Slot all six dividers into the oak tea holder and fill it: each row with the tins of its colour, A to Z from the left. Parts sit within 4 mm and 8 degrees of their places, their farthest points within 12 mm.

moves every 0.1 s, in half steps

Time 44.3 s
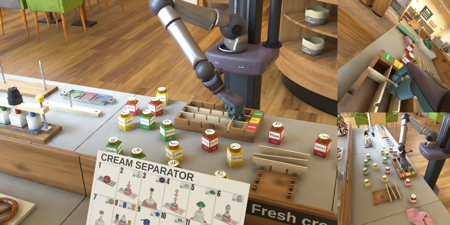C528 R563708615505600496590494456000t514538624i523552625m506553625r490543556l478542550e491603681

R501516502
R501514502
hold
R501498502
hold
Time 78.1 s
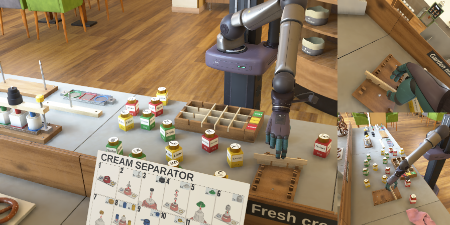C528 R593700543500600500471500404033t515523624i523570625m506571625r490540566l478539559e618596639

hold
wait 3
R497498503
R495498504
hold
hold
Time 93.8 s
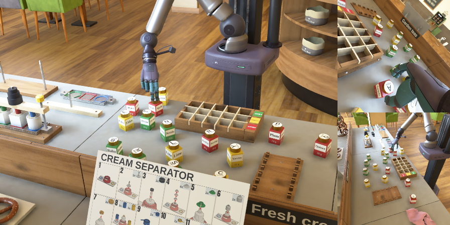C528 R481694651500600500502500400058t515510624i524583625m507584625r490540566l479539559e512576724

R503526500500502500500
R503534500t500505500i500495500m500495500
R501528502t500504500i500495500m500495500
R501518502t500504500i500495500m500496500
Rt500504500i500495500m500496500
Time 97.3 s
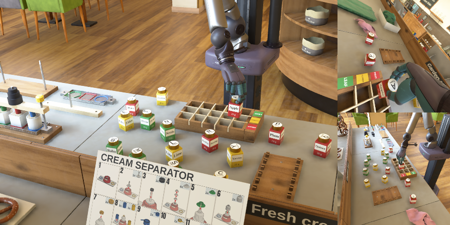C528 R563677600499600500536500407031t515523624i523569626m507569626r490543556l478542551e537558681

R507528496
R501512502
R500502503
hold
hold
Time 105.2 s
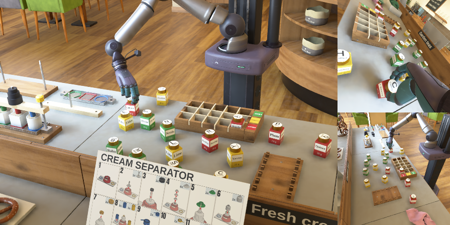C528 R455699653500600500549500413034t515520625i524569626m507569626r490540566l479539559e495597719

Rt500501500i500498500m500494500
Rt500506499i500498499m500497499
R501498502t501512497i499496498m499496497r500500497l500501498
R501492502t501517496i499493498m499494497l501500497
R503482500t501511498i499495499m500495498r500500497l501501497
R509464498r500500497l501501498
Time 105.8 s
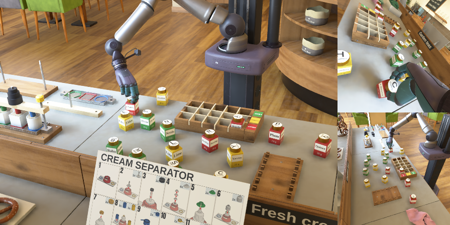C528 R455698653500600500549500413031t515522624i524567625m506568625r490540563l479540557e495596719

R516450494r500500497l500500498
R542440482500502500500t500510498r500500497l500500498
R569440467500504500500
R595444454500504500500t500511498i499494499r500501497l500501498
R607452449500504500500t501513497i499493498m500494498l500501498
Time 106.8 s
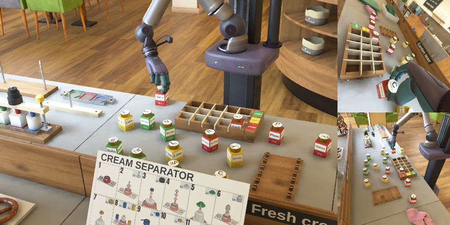C528 R492679635499600500545500411031t515521624i524567625m506568625r490542556l478542551e513572716

R616472444i499495499m500495499
R616474444500504500500
R616476444500506500500e548460461
R616478444e547464459
R616480444499506498500e544468459
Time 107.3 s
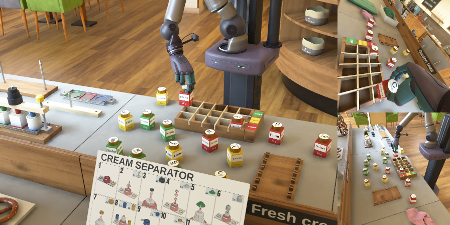C528 R517673622499600500541500409031t515521624i524567625m506568625r490543556l478542551e523563708

R616484444
R616488444499504498500
R616494444500504500500
R614502446498506501500
R601520452
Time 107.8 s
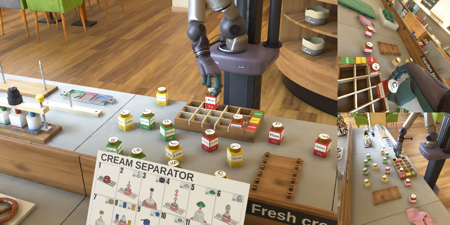C528 R543672610499600500538500407031t515521624i524567625m506568625r490543556l478542551e531558697

R583534462497504500500
R553544475499502498500t500512498i499494499m500494498
R526544488t500514497i499493498m500493497
R509532498
Rt501512498i499494498m500494498
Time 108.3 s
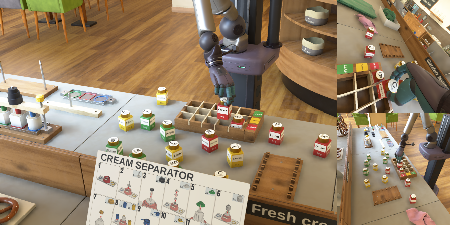C528 R552681605500600499537500407031t514521624i524566625m506567625r490543556l478542551e527562686

Rt501510499i499496499m500495499
hold
hold
Rm500495498
hold
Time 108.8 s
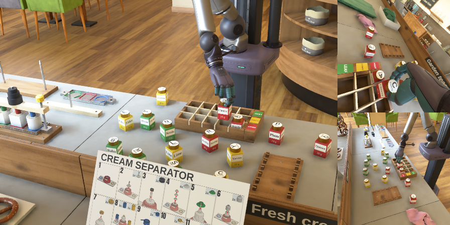C528 R552681605500600499537499407031t514521625i524567625m506567625r490543556l478542551e526562685

R498498504
hold
hold
hold
hold
R500510500502500499500
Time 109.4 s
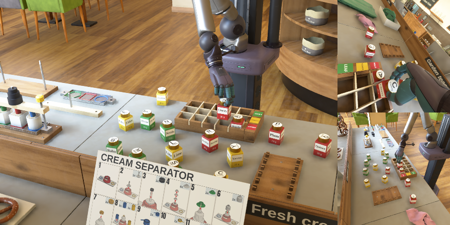C528 R551681605500600499537499407031t514521625i524567625m506567625r490543556l478542551e526562686

R500520500503500500500
R500530500
R502530499
R501534502
R500536500
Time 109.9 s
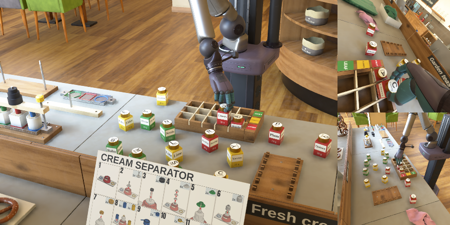C528 R552688605500600501537501407031t514521625i524567625m506567625r490543556l478542551e522566681

R500542503
R500544503
R501540502
R501530502500500500500
R501516502
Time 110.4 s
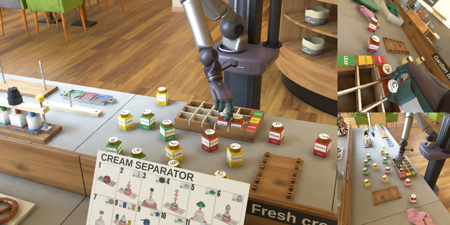C528 R551697605500600501537501407031t514521625i524567625m506567625r490543556l478542551e515573676

hold
R500500503
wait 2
Rt501505499i500498499m500498499
R501496502t500499500i500499500m500499500
Rt500498500i500502500m500502500
R501492502t500496500i500504500m500504500
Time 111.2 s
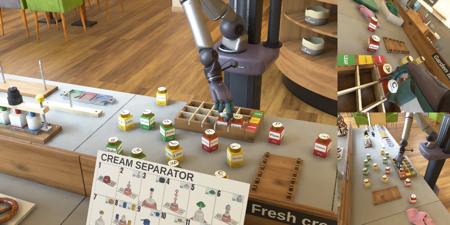C528 R551697605500600501537501407034t514519625i524567625m506568625r490543556l478542551e514574675

R500484503t500491500i500513500m500512500r500499502l500499501
R501474502t500490500i500514500m500514500r501497503l501497503
R504462499t500494500r500498506l500499504
R515454495500502500500r500499504l500499503
R541450486500504500500t501500500m500501500l500501504
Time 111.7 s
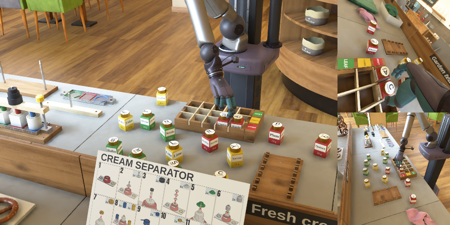C528 R552691604500600501536501407058t514510625i524582625m506583625r490540561l478540555e520568678

R571454475500506500500t501501500r500500502l501499504
R596466464500508500500r500500502l501499504
R608478459500508500500r500500502
R614490457499508498500r500500502
R614496457497508500500r500500502
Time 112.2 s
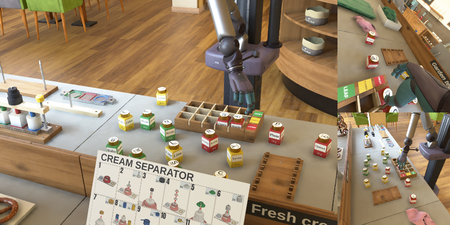C528 R572684597500600501531501405058t515510625i524583625m506584625r490540564l479539559e540560669

R614504457497510500500e598498436
R612512458498508501500e598506436
R602524462500508500500e583518433
R587534469500506500500e561528433
R560540480e530534440
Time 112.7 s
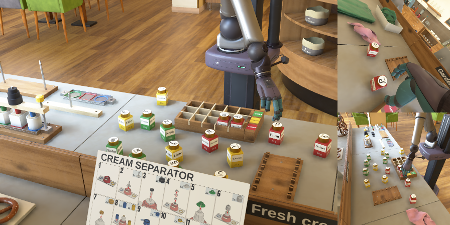C528 R595688587500600501525501403058t515510625i524583625m506584625r490540565l479539560e559562654

R535540491
R514528498497502500500
R506512500
hold
hold
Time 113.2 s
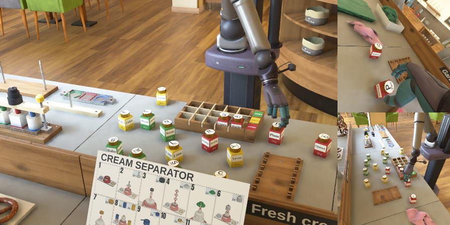C528 R599694586500600500524500403058t515510625i524583625m506584625r490540565l479539560e559567648

hold
R497512503t500505500i500495500m500495500
R497526503502500499500
R497532503i500495500m500495500
R498528501t500504500i500495500m500495500
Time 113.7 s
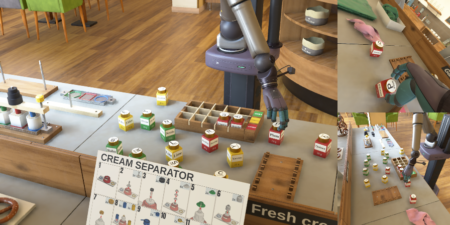C528 R599698586500600501523500403048t515515625i524577625m506578625r490540565l479539560e557570645

R500516503t500504500i500495500m500495500
Rt500504500i500495500m500495500
R498502501t500504500i500495500m500495500
Rt500505500i500495500m500495500
Rt500505500i500495500m500495500
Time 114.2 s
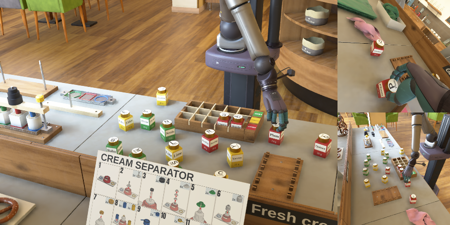C528 R599699586500600500524500403035t515520625i524570625m506571625r490540565l479539560e556572642

Rt500506500i500495500m500495500
Rt500502500i500499500m500499500
R500498503t500508498i499498499m500498499l500500499
R498492504t500514497i499495499m500495498r500500497l501500497
R500482503t501516496i499493498m500493497
R498462504r500500497l501501497
R495442504t501515497i499491498m499492498r500500497l501500497
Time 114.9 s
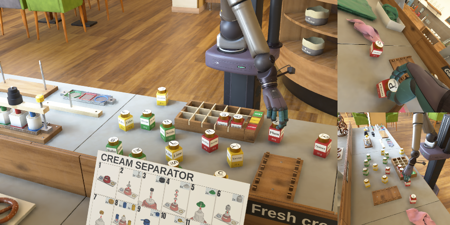C528 R599697586500600501523500403031t515523624i524568625m507569625r490540563l479539556e557570645

R482418510500498500500l500500498
R462404517r500500497l500500498
R437404528500496500500
R418414537498494501500t501516496r500501497l500501498
R399434543500494500500
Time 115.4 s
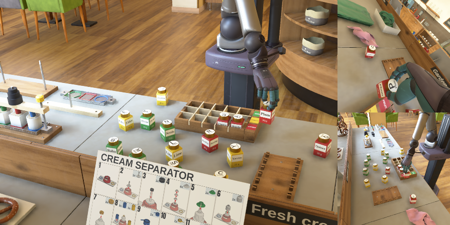C528 R588676590500600500526500404030t515522625i524568625m506568626r490540558l479540553e564556666

R389450546500492500500
R385466550500492500500i499492498r500501499l500501499
R383474551498492501500e464488568
R381482553500492500500
R380488551500492500500r499501499l500501499
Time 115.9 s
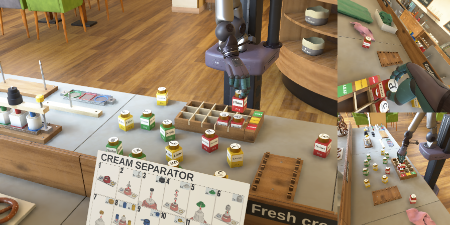C528 R562670601500600500532500405030t515522624i524568625m506568626r490541557l478541552e555552683

R379498553500492500500
R383510551500494500500
R399530545500494500500
R421548534
R452556521
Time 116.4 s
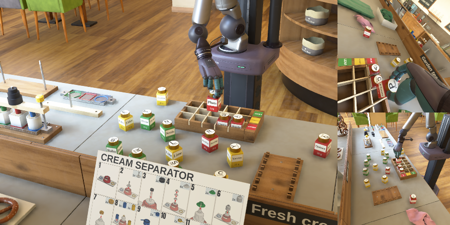C528 R541674610500600499536499407030t515522624i524568625m506568626r490542556l478542551e546553686

R478552511
R494534505
hold
R501502502498498501500
hold
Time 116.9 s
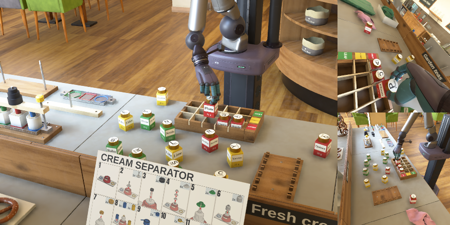C528 R538681611500600499537499407030t515522624i524568625m506568626r490542556l478542551e538557684

hold
hold
R500510503
R500520503502502499500
R500528503
R500530503
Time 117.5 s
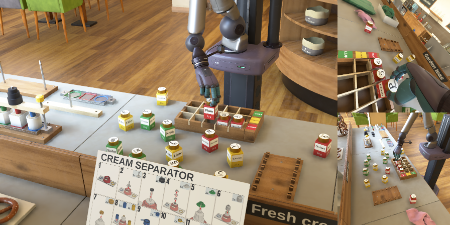C528 R539683611500600500537499407030t515522624i524568625m506568626r490542556l478542551e534559683

R501534502
R501538502e450530491
R501542502e440538492
R500544503e429546498
R500540503e430548505
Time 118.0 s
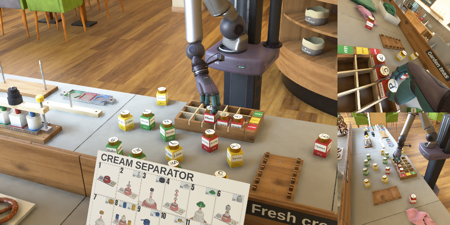C528 R539692611500600500536500407030t515522624i524568625m506568626r490542556l478542551e522566681

R500530503e443542510
R501516502e467526508
hold
hold
hold
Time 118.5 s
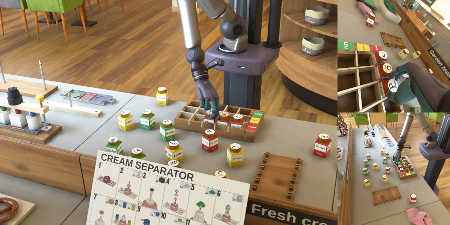C528 R538697611500600500536500407030t515522624i524568625m506568626r490542556l478542551e514571682

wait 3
R501500502
hold
hold
R501498502t501512498i499494499m500494498r500501500
R501496502t500504499i500498499m500498499
Rt500499500i500501500m500501500r500499500
R501492502t500497500i500503500m500503500r500499500
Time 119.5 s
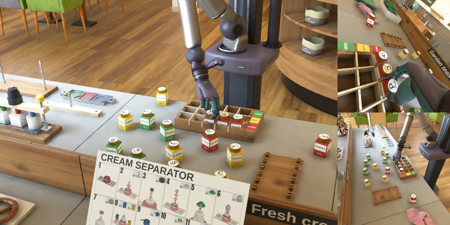C528 R539697611500600500536500407033t515521624i524568625m506569626r490542556l478542551e515571682

R500486503t500495500i500505500m500505500
R501474502t500487500i500515500m500515500r500500503l500498504
R509460498t500491500i500513500m500512500r500499504l500499503
R522446492i500508500r500499507l501498505
R550444478500504500500l501500503
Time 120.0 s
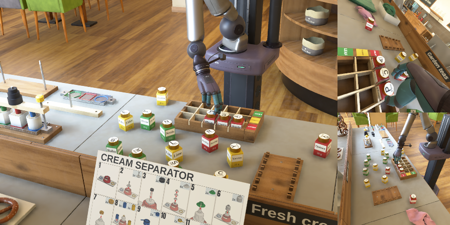C528 R541689610500600500536500407058t515510625i524583626m506583626r490540562l478540556e525564681

R579448463500506500500r500500504l500500503
R604460449500508500500l500500502
R616472444500510500500r500500502
R622484442500510500500l501500501e473526460
R622490442500510500500l501500501e451542447
